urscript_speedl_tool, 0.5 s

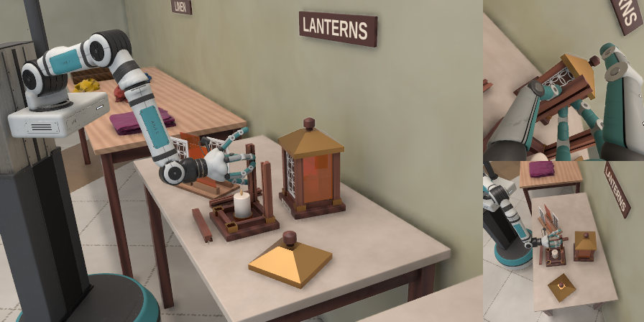R -14 544 1426, 92 4 38, 38 2 -93, 19, tips 0 -19 146, 89 -29 145, 11 13 147, -11 13 146, -89 -29 145. Base. Camera 730, -3 36 93, 100 7 0

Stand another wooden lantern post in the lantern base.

speedl(in_tool([-0.025, 0.000, 0.001, 0.00, 0.00, 0.00]), a=5)
rq_move(247)
set_thumb([0.000, 0.000, 0.000])
set_index([0.000, 0.000, 0.000])
set_middle([0.000, 0.000, 0.000])
set_ring([0.000, 0.000, 0.000])
set_little([0.000, 0.000, 0.000])
set_base([0.000, 0.000, 0.000])
